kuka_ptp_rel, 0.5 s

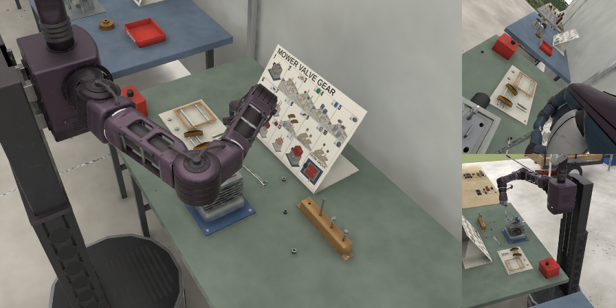R joints 80 78 -79 114 119 -63 -51, 399 -220 272, 2 8 -100, 18 98 8, 0, tips 15 30 90, 16 44 92, 5 38 54, -8 35 48, -18 35 44. Torso joints 734. Base. Camera -89 -1000 1080, 37 61 -70, 86 -51 1

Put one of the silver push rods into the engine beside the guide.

PTP_REL {A1 -1.47, A2 -1.42, A3 0.16, A4 7.19, A5 -1.17, A6 0.93, A7 0.72}
